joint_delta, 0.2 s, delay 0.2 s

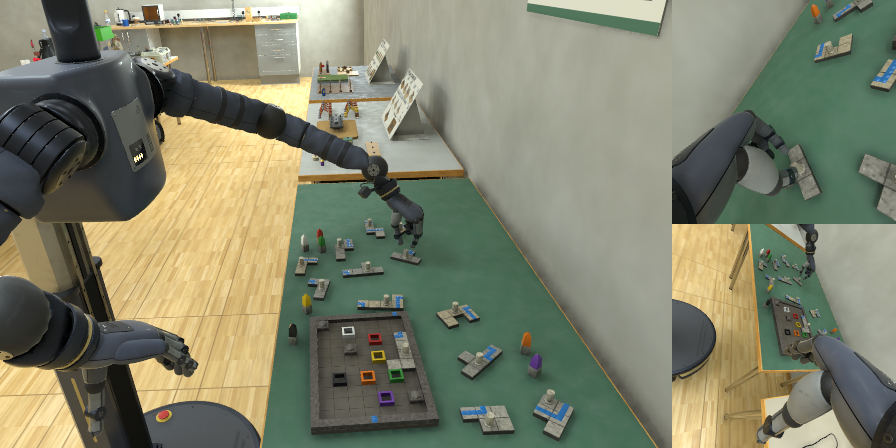R joints -40 45 62 120 100 -100 -61, 250 -451 272, 1 0 -100, 50 86 0, 96, tips 15 -12 123, 21 106 124, 4 106 125, -13 107 122, -28 104 102. L joints 60 36 -81 50 93 -32 -24, 677 289 62, 0 0 -100, -88 47 0, 9, tips 15 -30 125, 15 -65 126, 6 -43 74, -10 -40 66, -21 -40 59. Torso joints 779. Base. Camera 522 -896 732, -3 89 -46, 100 2 -3

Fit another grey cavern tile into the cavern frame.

Rt500500500i500500500m500500500r500500500l500500500 L489490515470519498461501t500500500i500500500m500500500r500500500l499500500
